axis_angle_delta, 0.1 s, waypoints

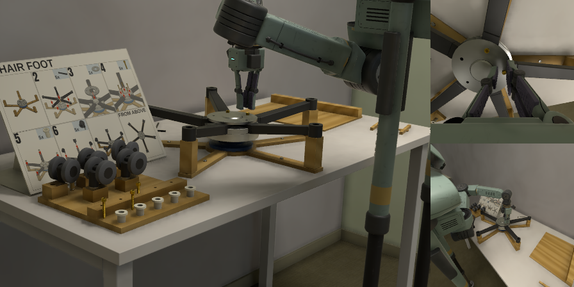R 593 10 123, 0 0 -100, -32 -95 0, 17. Base. Camera -558 1474 513, 63 -73 -26, -75 -66 3

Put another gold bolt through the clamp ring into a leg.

position: -1.1 2.0 1.2; rotation: -0.12 -0.92 -0.37 0.2; gripper: 2.0
base: 0.0 0.0 0.0
